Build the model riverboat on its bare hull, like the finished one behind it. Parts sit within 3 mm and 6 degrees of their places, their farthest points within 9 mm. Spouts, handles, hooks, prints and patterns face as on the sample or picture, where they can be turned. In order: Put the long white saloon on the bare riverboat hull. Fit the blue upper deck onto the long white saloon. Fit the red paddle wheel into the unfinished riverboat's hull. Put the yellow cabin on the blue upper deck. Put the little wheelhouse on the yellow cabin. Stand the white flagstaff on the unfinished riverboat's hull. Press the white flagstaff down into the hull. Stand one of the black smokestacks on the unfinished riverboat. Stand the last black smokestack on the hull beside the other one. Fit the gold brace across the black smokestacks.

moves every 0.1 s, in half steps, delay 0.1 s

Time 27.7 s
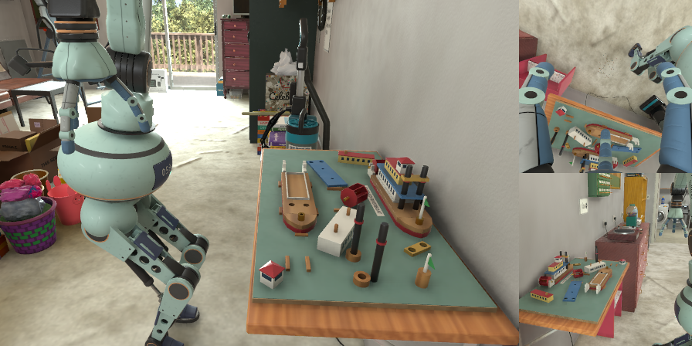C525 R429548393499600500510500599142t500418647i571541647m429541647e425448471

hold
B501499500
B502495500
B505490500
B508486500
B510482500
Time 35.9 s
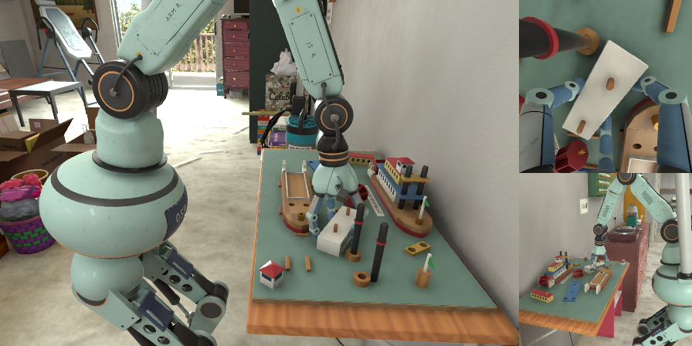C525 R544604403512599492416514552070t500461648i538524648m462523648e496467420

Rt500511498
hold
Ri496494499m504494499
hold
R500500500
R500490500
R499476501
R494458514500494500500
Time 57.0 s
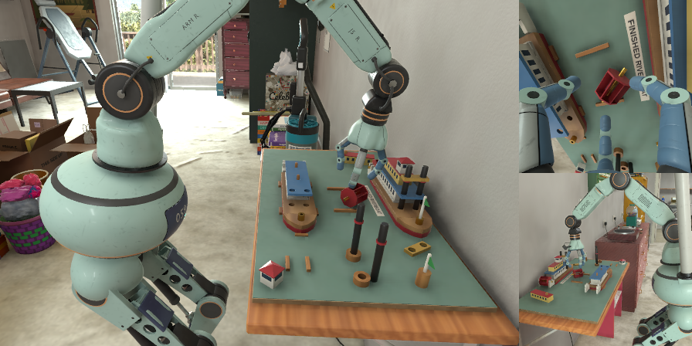C525 R564591442489598513563517425075t500454647i539523647m461523647e504474432

R499512501
R500524500
R500530500
R499528499
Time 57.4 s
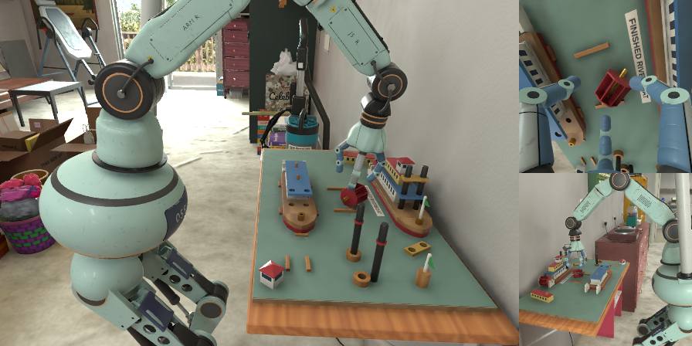C525 R563593442489599513564517425075t500454647i539523647m461523647e505475432

R499522499
R500512500
hold
hold
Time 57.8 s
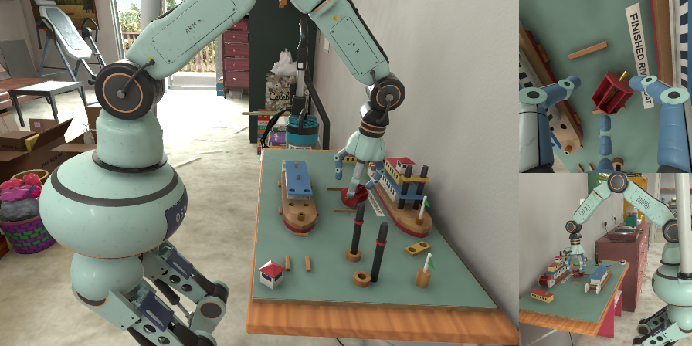C525 R563598442489598513564517425075t500454647i539523647m461523647e507478432

hold
Ri489493500m512493500
hold
hold
Ri495497500m505497500
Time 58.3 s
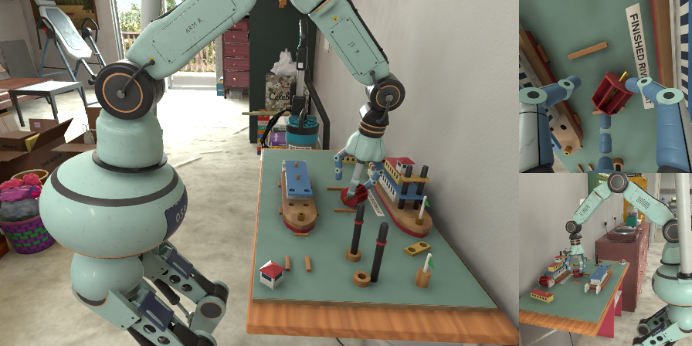C525 R563598442489599513564517425064t500454647i532518647m468518647e507478432

Ri492497499m508497499
Ri488497498m511497498
Ri485497496m513498497
Ri483498495m516498496
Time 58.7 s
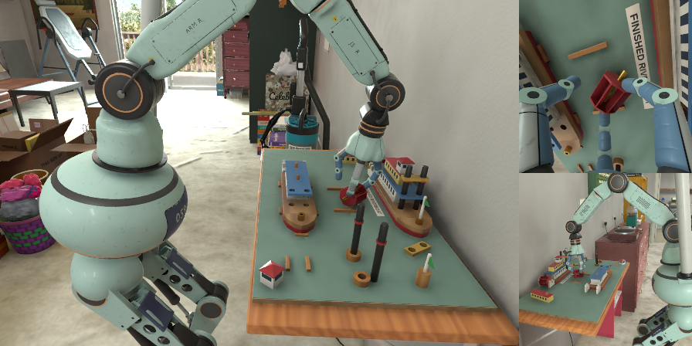C525 R563598442489599513564517425061t500454647i531516647m469516647e507478432

Ri481499494m518499494
Ri480499494m519499494
hold
hold
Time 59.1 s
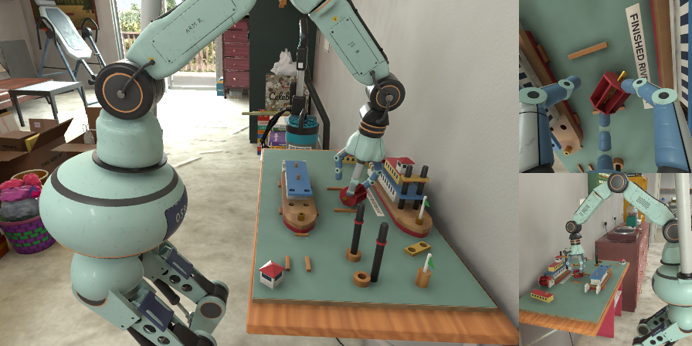C525 R563598442489599513564517425060t500454647i530516647m469516647e507478432

R500486500
R497470503497502500500
R488452517494508500500
R477442534492514500500
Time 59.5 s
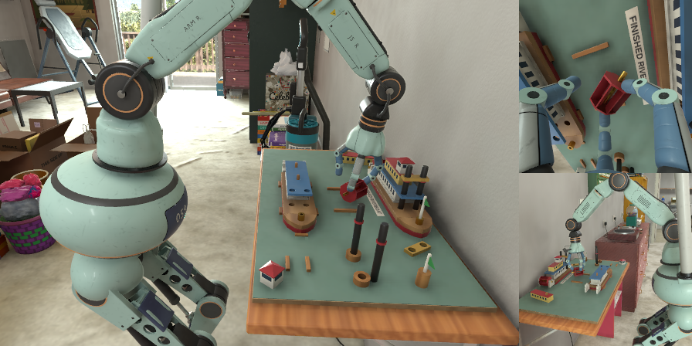C525 R563593443489599512562516423060t500454647i530516647m469516647e505476433

R460442553484524498500
R445448573479532498500
R438460583475538497500
R435470588473544495500
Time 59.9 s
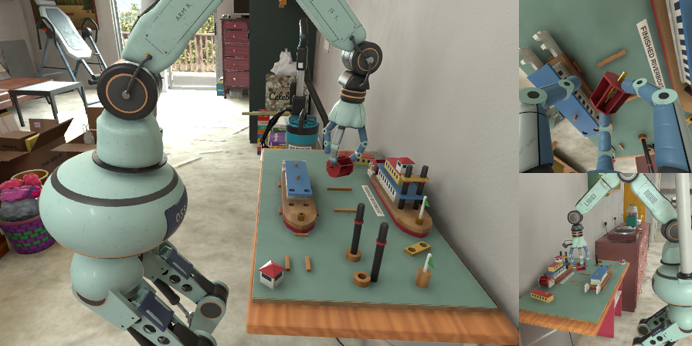C525 R553582456492600501546504411060t500454647i530516647m469516647e495465439

R435480588473546493500
R435490588475544491500
R434504590478540488500
R435516585480536488500
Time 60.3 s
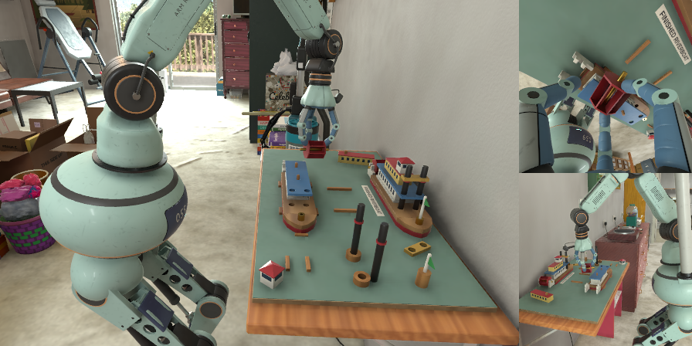C525 R539578475497598483515483403060t500454647i530516647m469516647e486460450

R448530567487526493500
R467538543493514496500
R483534522
R494522508500502500500
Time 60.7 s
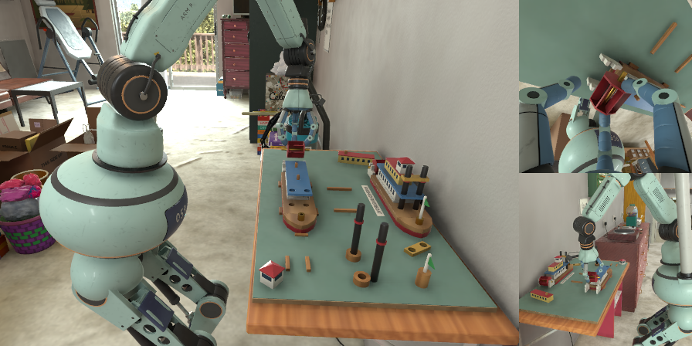C525 R530585487499597474498474404060t500454647i530516647m469516647e485463461

R499512501
hold
hold
hold
R501502499
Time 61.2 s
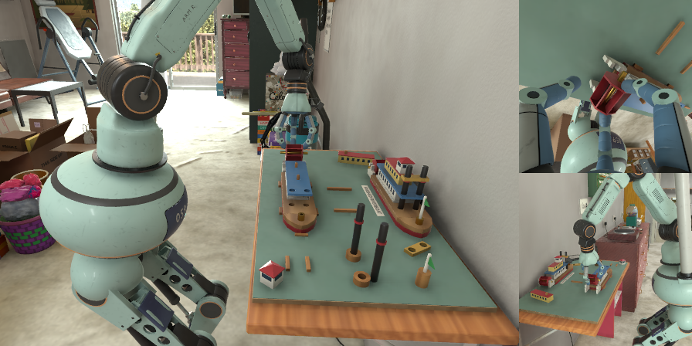C525 R529587488499597474497474403060t500454647i530516647m469516647e486464462

R504506499
R504508499503502500500
R503510500
R500512500500500500500
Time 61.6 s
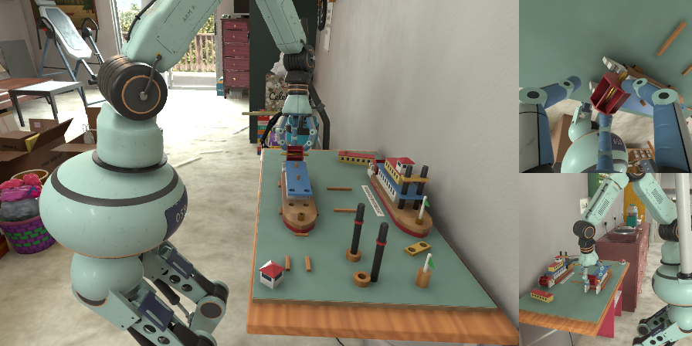C525 R530588488499597475496475403060t500454647i530516647m469516647e487465462

R500512500
R500510500
R500510500
R500510500
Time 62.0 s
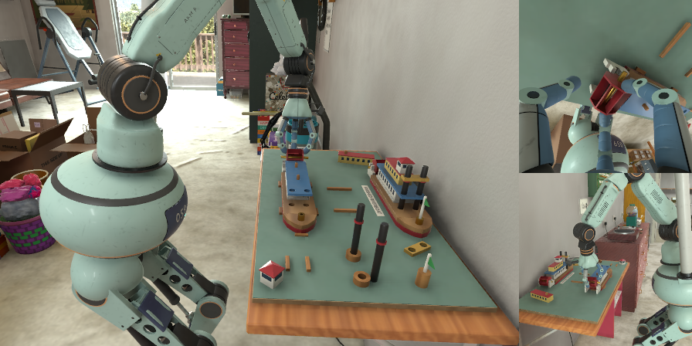C525 R530591488499597475497475403060t500454647i530516647m469516647e488466463

R500510500
R500512500
R500512500
R500510500
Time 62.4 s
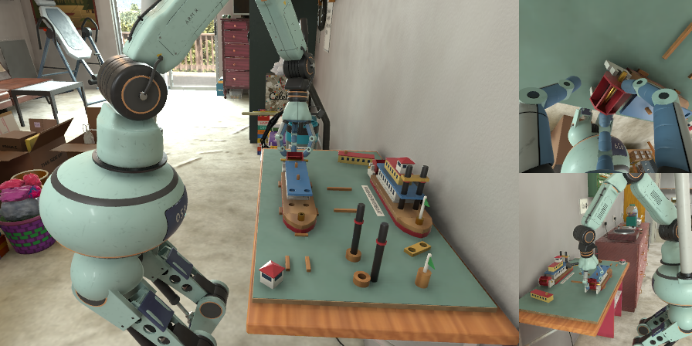C525 R530593488499597475497475403060t500454647i530516647m469516647e489467464

R500510500
R500510500
R500510500
R500512500
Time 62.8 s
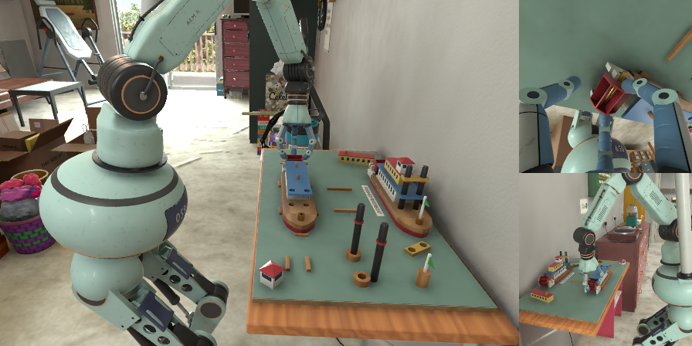C525 R530595488499597475497475403060t500454647i530516647m469516647e490469465

R500512500
R500508500
hold
hold
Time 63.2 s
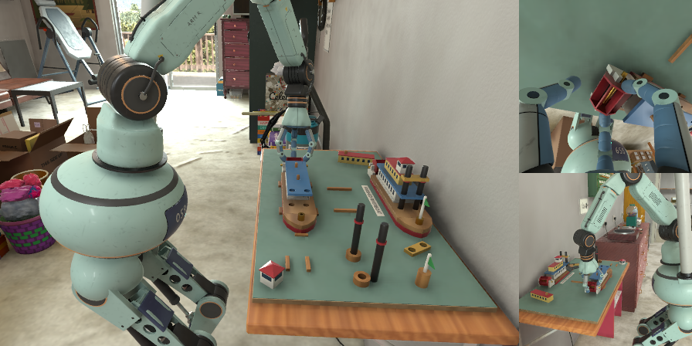C525 R530597488499597475497475403060t500454647i529517647m469517647e491470466

Ri499500500m502500500
R500500500i499500500m500500501
Rt500498500i501501500m498501500
Rt500495500i503502500m497502500
Rt500491500i513508499m488508499
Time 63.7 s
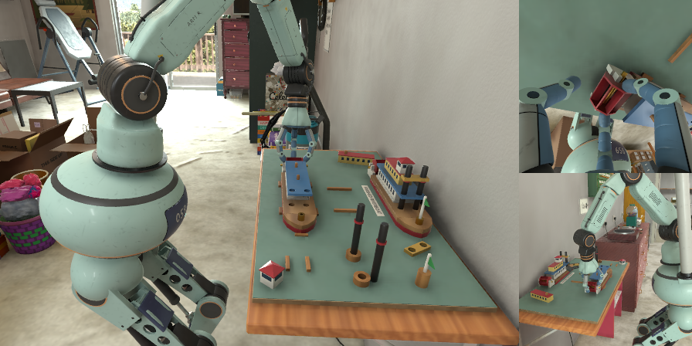C525 R530597488499597475497475403063t500454646i531517647m467517648e491470465

Rt500495500i513508499
Rt500501500i509505499m493505499
Ri503502500
Rt500503500m500501500
